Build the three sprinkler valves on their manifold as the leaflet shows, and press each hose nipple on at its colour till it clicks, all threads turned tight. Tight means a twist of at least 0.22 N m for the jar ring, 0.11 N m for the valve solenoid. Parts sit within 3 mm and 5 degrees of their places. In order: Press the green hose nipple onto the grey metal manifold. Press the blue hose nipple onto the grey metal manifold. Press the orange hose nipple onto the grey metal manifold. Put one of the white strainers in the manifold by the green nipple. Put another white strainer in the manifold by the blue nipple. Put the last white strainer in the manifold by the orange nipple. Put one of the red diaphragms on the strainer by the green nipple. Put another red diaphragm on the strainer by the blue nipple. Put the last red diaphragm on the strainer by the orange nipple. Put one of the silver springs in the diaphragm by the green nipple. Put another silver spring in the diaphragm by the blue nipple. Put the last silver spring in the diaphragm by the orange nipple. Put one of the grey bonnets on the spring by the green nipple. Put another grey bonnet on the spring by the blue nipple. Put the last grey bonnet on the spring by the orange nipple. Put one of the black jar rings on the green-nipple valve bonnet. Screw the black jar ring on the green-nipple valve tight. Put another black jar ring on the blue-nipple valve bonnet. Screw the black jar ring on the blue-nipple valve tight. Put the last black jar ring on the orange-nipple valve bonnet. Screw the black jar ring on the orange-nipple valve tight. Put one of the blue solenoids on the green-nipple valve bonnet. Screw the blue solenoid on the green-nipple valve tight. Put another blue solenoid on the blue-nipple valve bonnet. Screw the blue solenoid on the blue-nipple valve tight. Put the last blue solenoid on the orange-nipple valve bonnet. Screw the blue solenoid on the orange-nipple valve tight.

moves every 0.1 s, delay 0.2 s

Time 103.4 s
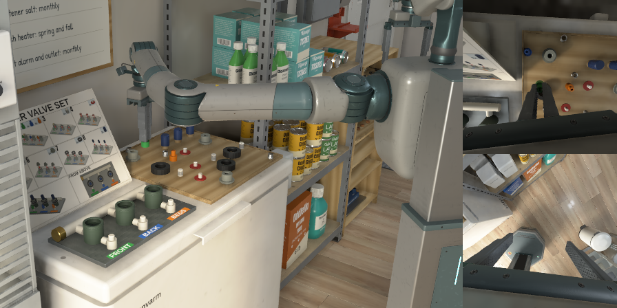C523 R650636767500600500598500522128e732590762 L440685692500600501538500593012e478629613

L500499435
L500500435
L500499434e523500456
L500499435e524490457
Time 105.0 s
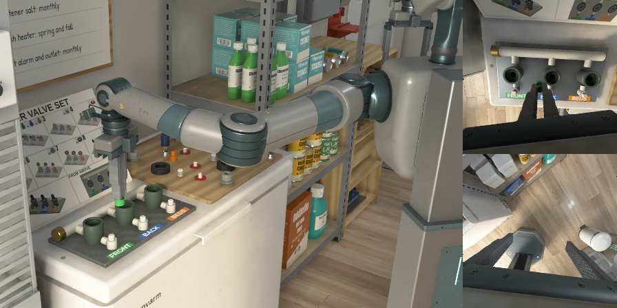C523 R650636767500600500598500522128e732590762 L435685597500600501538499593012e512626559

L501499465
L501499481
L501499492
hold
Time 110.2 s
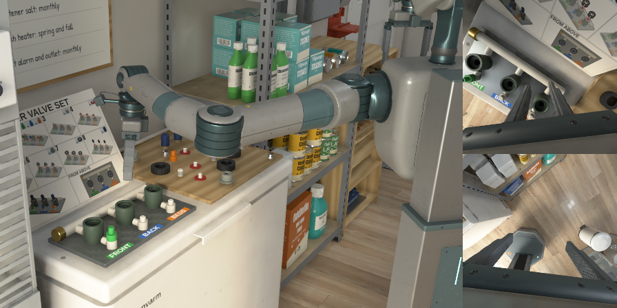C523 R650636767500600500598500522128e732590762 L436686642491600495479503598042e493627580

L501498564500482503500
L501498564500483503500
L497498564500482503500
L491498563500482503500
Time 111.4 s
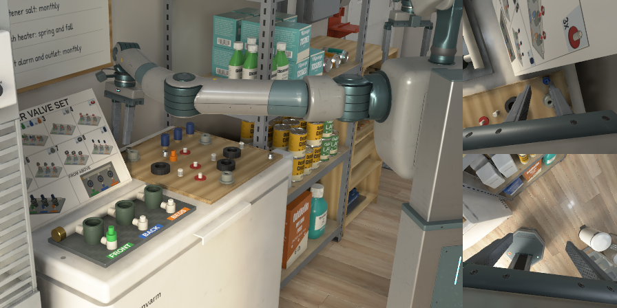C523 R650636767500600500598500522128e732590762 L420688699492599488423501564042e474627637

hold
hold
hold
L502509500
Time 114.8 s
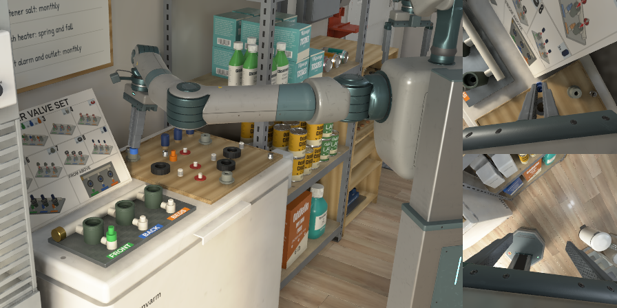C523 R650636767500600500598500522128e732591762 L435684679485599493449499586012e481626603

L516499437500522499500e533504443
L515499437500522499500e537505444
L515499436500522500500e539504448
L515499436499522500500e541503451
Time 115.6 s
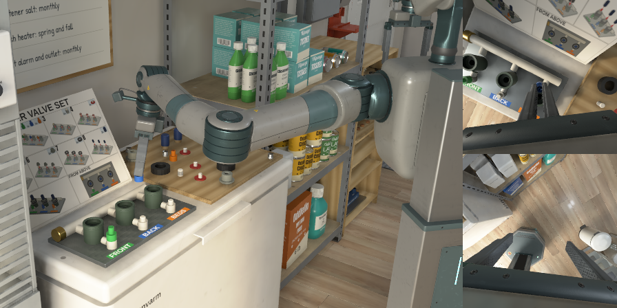C523 R650636767500600500598500522128e732591762 L444685632484599501504500600012e508628562

L515499443499520500500e539504473
L512500453499516500500
L509499466500512500500
L505499481
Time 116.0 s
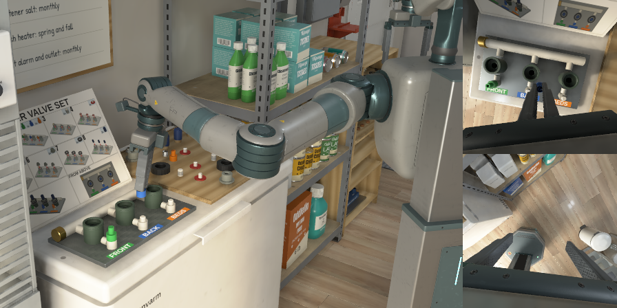C523 R650636767500600500598500522128e732591762 L448685610485599505530500595012e523630550

L503499492500503500500
hold
hold
hold
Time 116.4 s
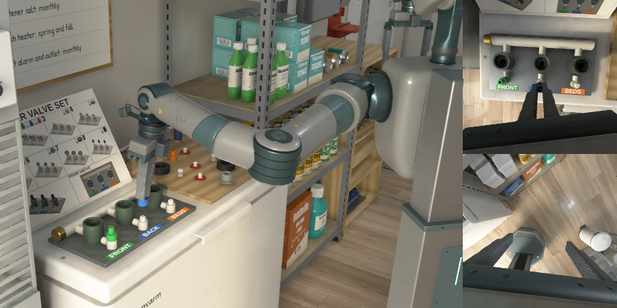C523 R650636767500600500598500522128e732591762 L450685604486599506538500593012e526630548

L501507500
L500515500
L500520500
L501520500
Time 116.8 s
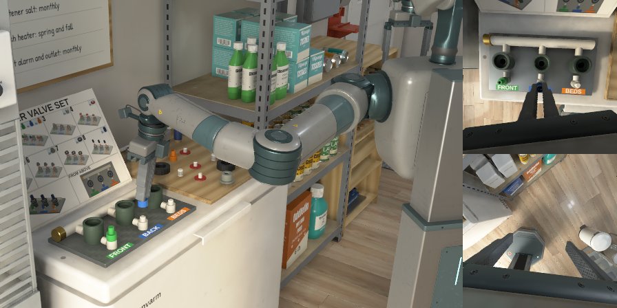C523 R650636767500600500598500522128e732591762 L450687604486599506538500593012e526631548

L501516500e501510500
L502512499e500510501
L501510499
L501508499
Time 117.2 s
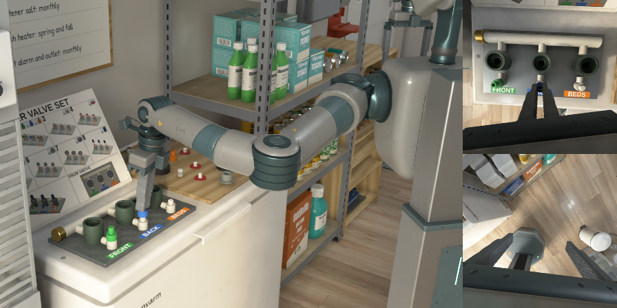C523 R650636767500600500598500522128e732591762 L450694604486599506538500593012e527635548

L501506499
hold
hold
hold
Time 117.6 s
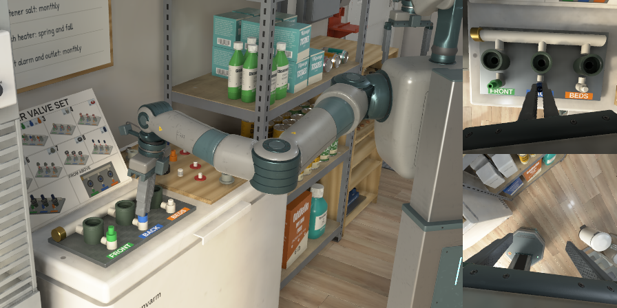C523 R650636767500600500598500522128e732590762 L450697604485599506538500593012e527636548

L501504499
L501508499
L501512499
L501516499
L501518499
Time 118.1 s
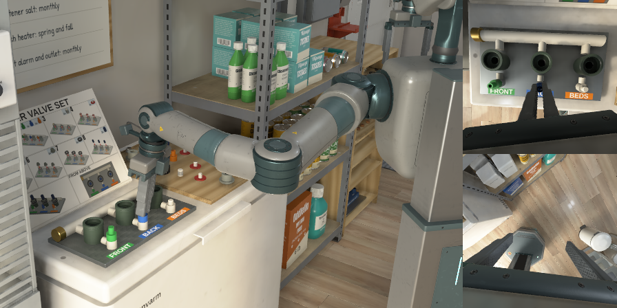C523 R651636767500600500598500522128e732590762 L450697604485599506538500593012e527636548

L501519499
hold
hold
hold
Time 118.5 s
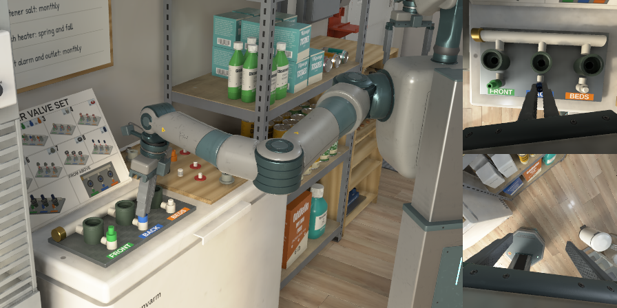C523 R651636767500600500598500522128e732590763 L450697604483598506538501593012e527637548

L501511499
L501505499
L501500499
L501497499
L501496499
hold
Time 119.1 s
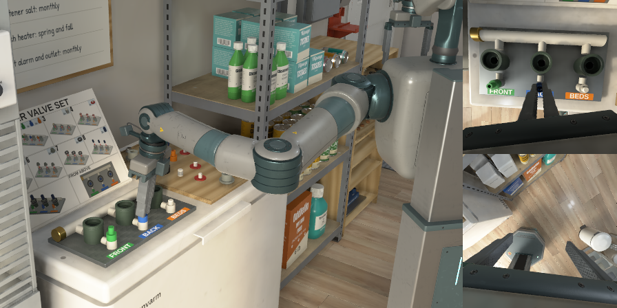C523 R650636767500600500598500522128e732591762 L449697604485599506538500593012e527636548

hold
hold
L501497499500500500518
hold
L502487499e498498501
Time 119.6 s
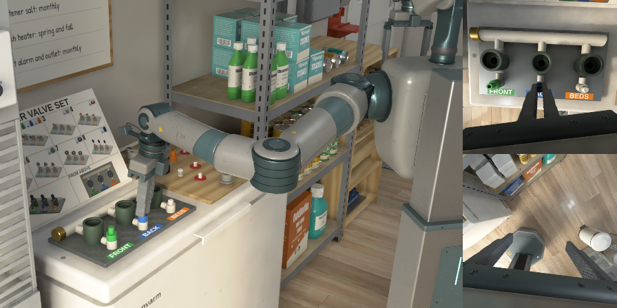C523 R650636767500600500598500522128e732590762 L449697604485599506538500593012e527635548

L502477502500500499512
L502471515
L503472531499500499500
L504481548499500498500e471490517
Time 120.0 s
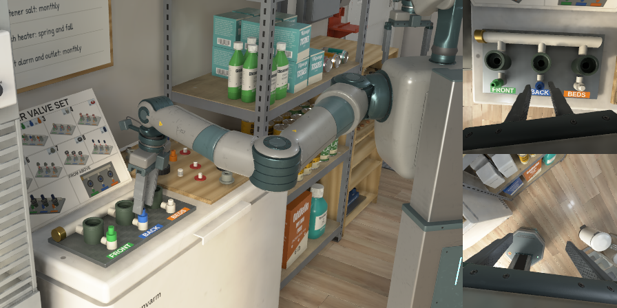C523 R650636767500600500598500522128e732590762 L450690605486599506538500593042e526633549

L505491556e464494524
L504497561499500497500e460497529
L505499561e461496530
L505499561500500498500e460496535
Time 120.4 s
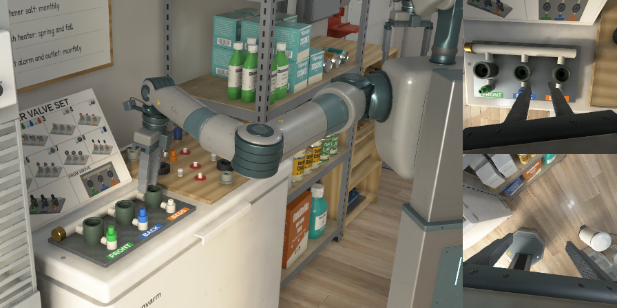C523 R650636767500600500598500522128e732590762 L451686625488599504538500593042e514630557

L506500561500500498500e461497537
L505498562500500497500e461497540
L505500561e462496543
L505499561499500498500e463496547
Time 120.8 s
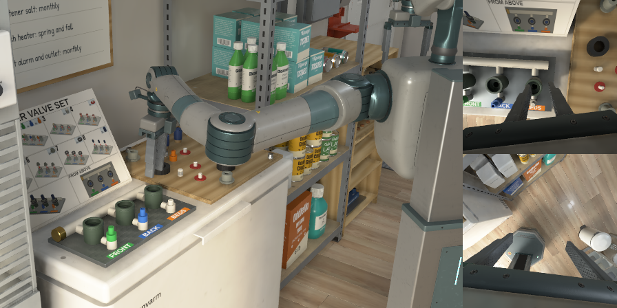C523 R650636767500600500598500522128e732590762 L453686645491599503538500593042e503628567

L505499561499500498500e465497549
L505498561500500498500e467498552
L505499561500500498500e470499553
L505498561500501498500
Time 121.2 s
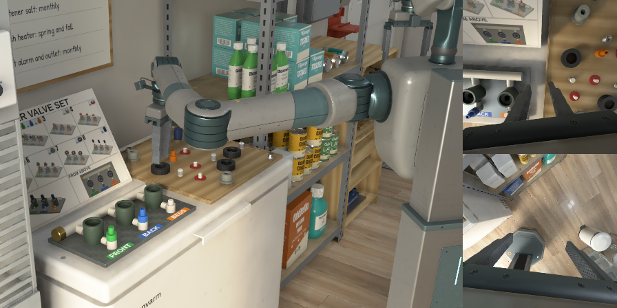C523 R650636767500600500598500522128e732590762 L456686670494600502537501593042e487627589

L505499562500501498500
L505499561500500498500
L505500561
L505502558500500498500
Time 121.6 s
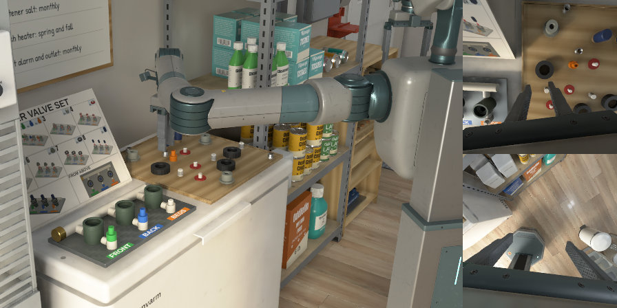C523 R650636767500600500598500522128e732590762 L458686693497600501538500593042e479626610

L505505553
L504509540500500499500
L503511526500500499500
L502508512
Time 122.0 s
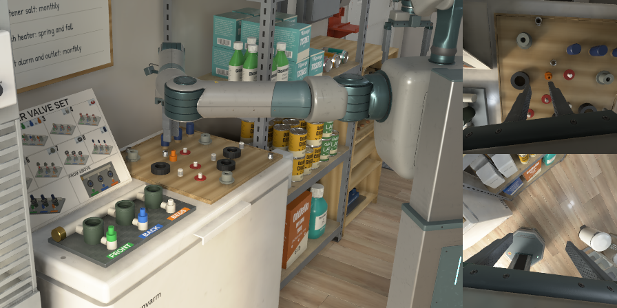C523 R650636767500600500598500522128e732590762 L460688713500600500538500593042e475626629

hold
L501499500
hold
hold
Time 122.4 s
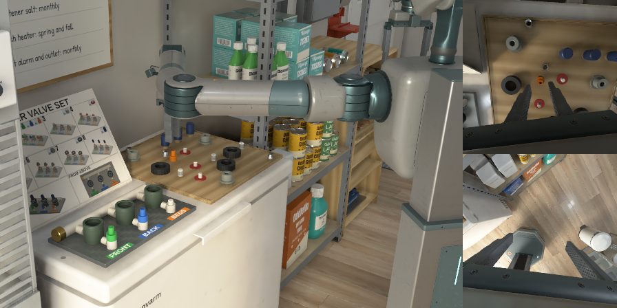C523 R650636767500600500598500522128e732590762 L460691716500600500538500593042e475627632

L502509500
L502520500
L502528500
L502528500
L502523499
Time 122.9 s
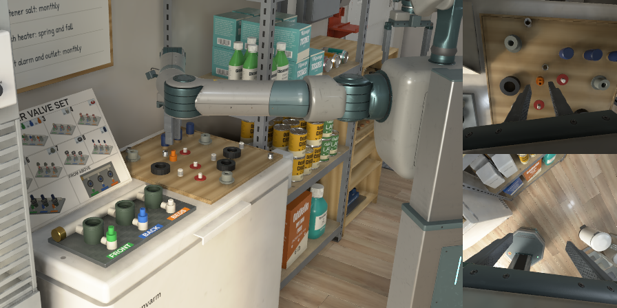C523 R650636767500600500598500522128e732590762 L460695716500600500538500593042e475628632

L501516499
L501508499
hold
hold
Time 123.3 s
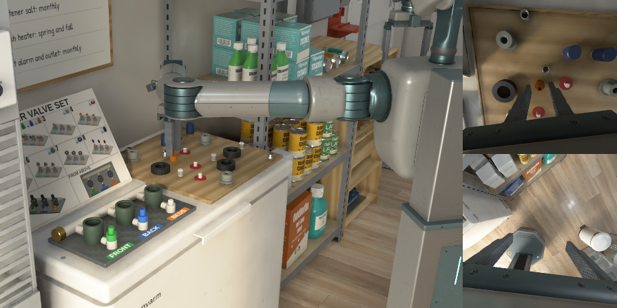C523 R650636767500600500598500522128e732590762 L460704716500600500538500593042e475629632

L501499499500500500460
L501499499500500500460
L501499499500500500470
hold
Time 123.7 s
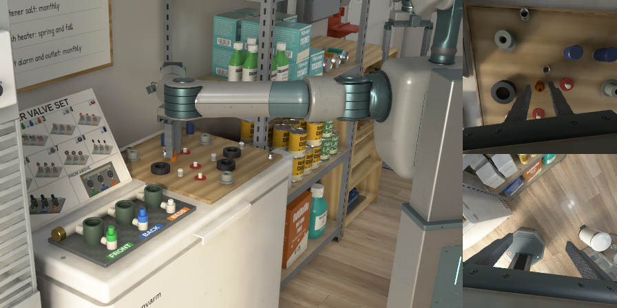C523 R650636767500600500598500522128e732590762 L460704716500600500538500593030e475629632

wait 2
L501486500
L501473499
L502458492
L503452482
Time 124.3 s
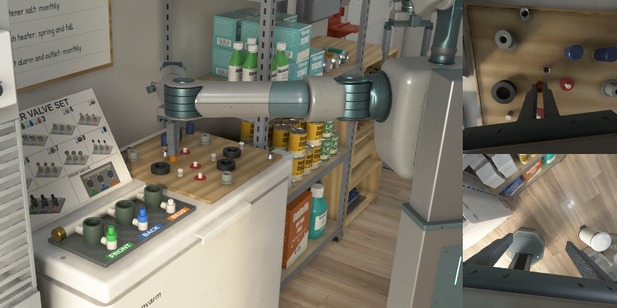C523 R650636767500600500598500522128e732590762 L460702717500600500538500593013e475628632

L505459465
L506473450
Re498501501 L507487440e512500448
L507494437
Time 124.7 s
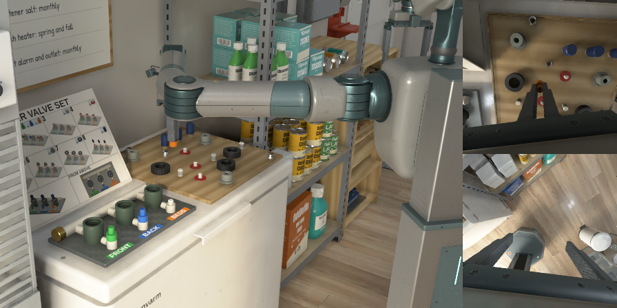C523 R650636767500600500598500522128e732590762 L461687708500600501538500593013e476626621

L507498437
L507499437
L507499436e524502446
L507499436e529504448
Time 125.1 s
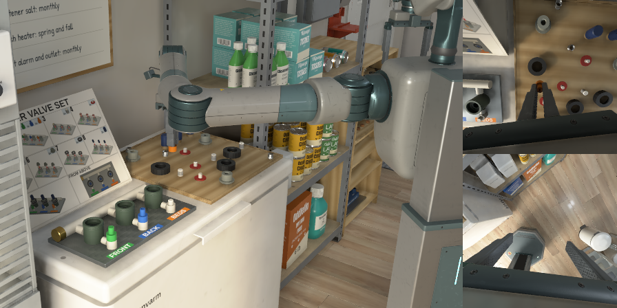C523 R650636767500600500598500522128e732590762 L462685686500600501538499593013e482626600

L507499436e531503448
L507499436e534503450
L507499436e535503454
L508499437e538504455
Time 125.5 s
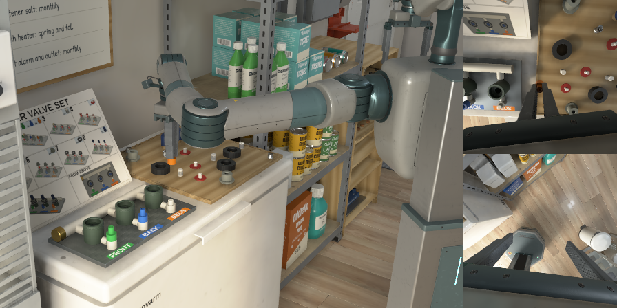C523 R650636767500600500598500522128e732590762 L463685665500600501538499593013e490627584

L507499439e538502459
L506499443e536502465
L505499453e530502473
L504498466e522501481
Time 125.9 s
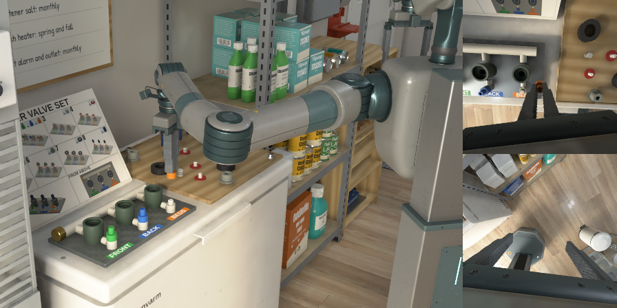C523 R650636767500600500598500522128e732591762 L465685642500600501538499593013e504629567

L503499481
hold
hold
hold
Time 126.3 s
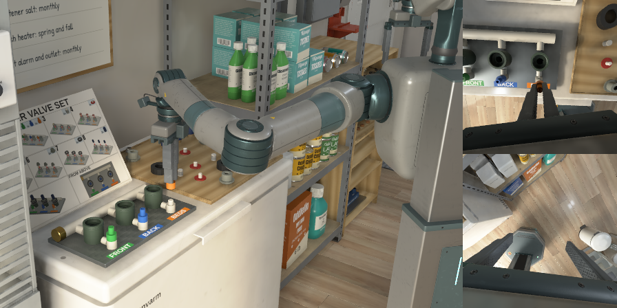C523 R650636767500600500598500522128e732591762 L466685628500600500538499593013e513629558

hold
L501507499
L501515498
L501520499
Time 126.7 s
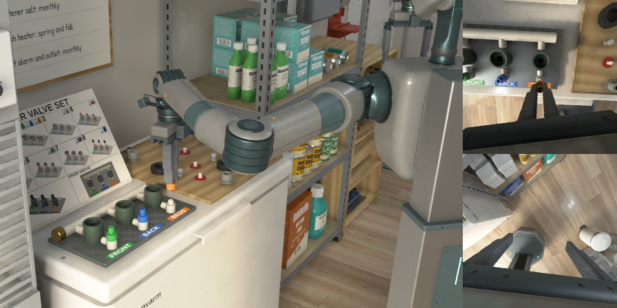C523 R650636767500600500598500522128e732591762 L466685628500600500538500593013e513629558

L501520499500500501500e501509500
L501516499e500508501
L501512499
L501510499
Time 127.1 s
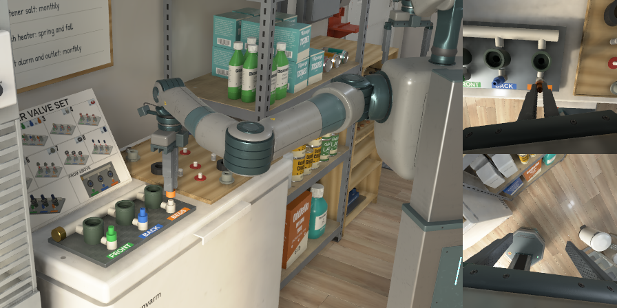C523 R650636767500600500598500522128e732590762 L466693628500600500538500593013e513632558

L501508500
L501506499
L501502499
hold
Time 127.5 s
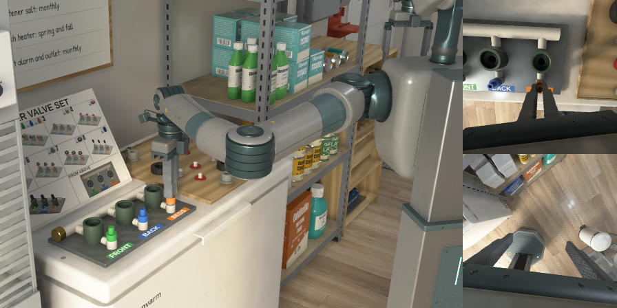C523 R650636767500600500598500522128e732591762 L466697628500600500538500593013e514632558

hold
L501504499
L501508499
L501512499
L501515499
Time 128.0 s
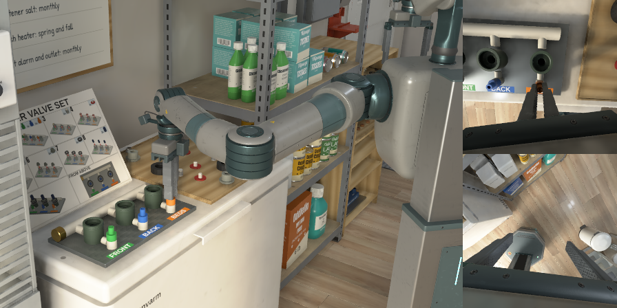C523 R650636767500600500598500522128e732590762 L466697628499600500538500593013e514632557

L501516499
L501518498
hold
hold
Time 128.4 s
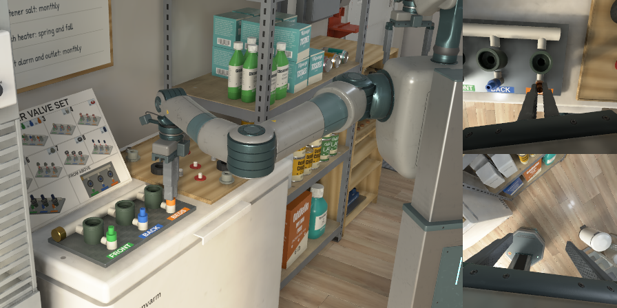C523 R651636767500600500598500522128e732591762 L466698628498600500538500592013e514632558

hold
L501510498
L501504498e500503500
L501500498
L501496499
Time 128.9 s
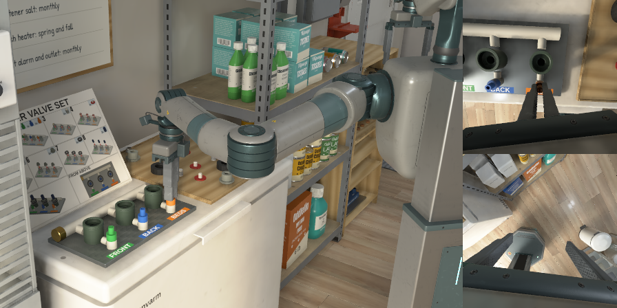C523 R651636767500600500598500522128e732591762 L466698628499600500538500592012e514633557

hold
hold
hold
hold
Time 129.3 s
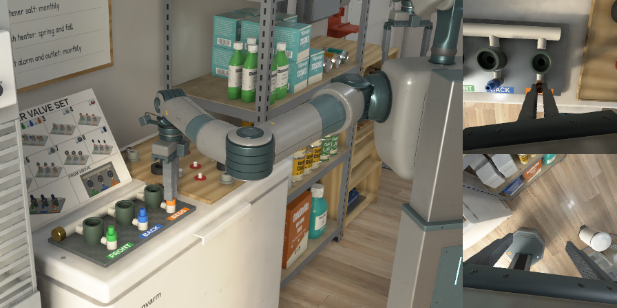C523 R650636767500600500598500522128e732591762 L466698628499600500538500592012e514633557

L501497499500500499518
L501496499
L501486499
L501476502500500500508
L502470517e486492511
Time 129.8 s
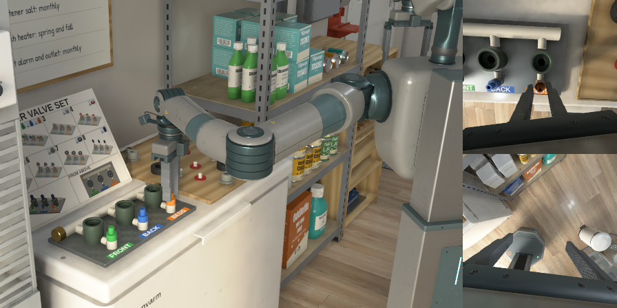C523 R650636767500600500598500522128e732591762 L465696628500600500538500592030e514632557

L502472535e474493521
L502481552e463495533
L502491560e458495541
L502497564e458496545
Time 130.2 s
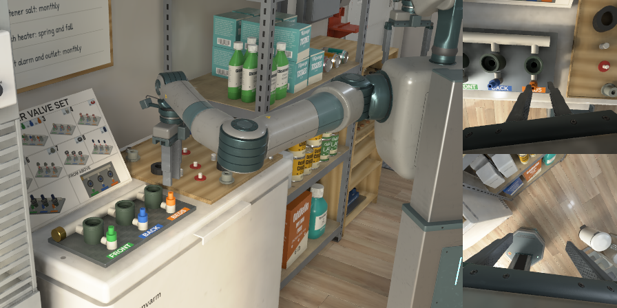C523 R650636767500600500598500522128e732591762 L466687638500600500538500593038e506629564

L502500564500500500500e459497549
L502499564e461496552
L502500564e464496554
L502502562e468497553
